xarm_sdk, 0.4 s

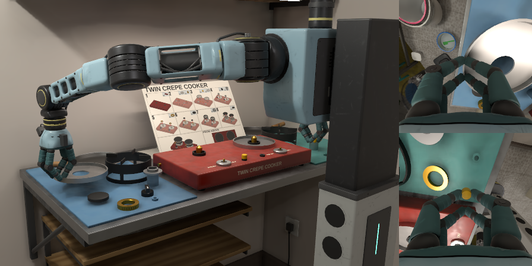R 299 -323 82, 0 0 -100, -99 -17 0, 10, tips 19 -11 129, 19 15 131, -19 4 128, -19 -6 128. L 479 565 71, 0 1 -100, 19 -98 -1, 0, tips 18 4 129, 19 -7 130, -19 -7 130, -19 4 130. Base. Camera -664 938 464, 77 -59 -23, -60 -80 1
right.set_servo_cartesian([299.1, -323.0, 81.7, 179.9, 0.0, -80.2])
right.set_gripper_position(76)
right.move_thumb(18.7, -11.4, 129.3)
right.move_index(18.6, 14.9, 130.8)
right.move_middle(-18.6, 3.5, 127.9)
right.move_ring(-18.6, -5.7, 128.1)
left.set_servo_cartesian([479.3, 564.9, 71.5, -179.7, -0.2, 11.2])
left.set_gripper_position(0)
left.move_thumb(18.0, 4.0, 129.3)
left.move_index(18.6, -7.4, 130.4)
left.move_middle(-18.6, -6.9, 130.0)
left.move_ring(-18.6, 4.5, 129.6)
base.move(0.0, 0.0, 0.0)

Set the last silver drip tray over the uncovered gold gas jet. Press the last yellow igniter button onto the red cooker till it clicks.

right.set_servo_cartesian([312.3, -246.5, 109.5, 179.9, 0.2, -80.2])
right.set_gripper_position(0)
right.move_thumb(18.6, 17.3, 111.6)
right.move_index(18.6, -29.1, 97.8)
right.move_middle(-18.6, -30.5, 98.8)
right.move_ring(-18.6, 28.3, 100.1)
left.set_servo_cartesian([469.3, 501.4, 154.9, -179.8, 0.0, 11.3])
left.move_thumb(19.0, -26.5, 105.7)
left.move_index(18.6, 36.9, 86.8)
left.move_middle(-18.6, 36.1, 87.5)
left.move_ring(-18.6, -36.3, 88.8)
base.move(-0.2, -0.1, 0.0)
